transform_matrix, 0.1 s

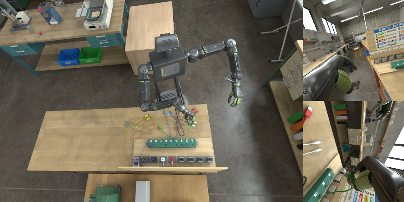R 561 25 192, 76 -20 -62, 24 97 -1, 3, tips 19 33 124, 16 58 126, 6 45 62, -10 43 56, -22 42 50. L 501 383 227, 43 -45 -78, -88 0 -48, 34, tips 15 -22 124, 24 -71 125, 6 -71 125, -10 -40 66, -21 -39 59. Base. Camera 929 -197 1492, -46 -2 -89, 24 96 -15
right matrix: -0.601 0.243 0.762 0.561 0.142 0.970 -0.197 0.025 -0.787 -0.010 -0.617 0.192; gripper: 0.003; thumb: 0.019 0.033 0.124; index: 0.016 0.058 0.126; middle: 0.006 0.045 0.062; ring: -0.010 0.043 0.056; little: -0.022 0.042 0.050
left matrix: -0.217 -0.877 0.429 0.501 -0.892 -0.001 -0.452 0.383 0.397 -0.480 -0.782 0.227; gripper: 0.034; thumb: 0.015 -0.022 0.124; index: 0.024 -0.071 0.125; middle: 0.006 -0.071 0.125; ring: -0.010 -0.040 0.066; little: -0.021 -0.039 0.059
base: 0.000 0.000 0.000

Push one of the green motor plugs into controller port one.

right matrix: -0.590 0.238 0.772 0.605 0.145 0.971 -0.189 0.045 -0.795 0.000 -0.607 0.175; gripper: 0.000; thumb: 0.018 0.056 0.116; index: 0.021 0.035 0.116; middle: 0.006 0.045 0.063; ring: -0.010 0.043 0.057
left matrix: -0.217 -0.877 0.429 0.501 -0.892 0.000 -0.451 0.383 0.396 -0.481 -0.783 0.227; index: 0.024 -0.070 0.125
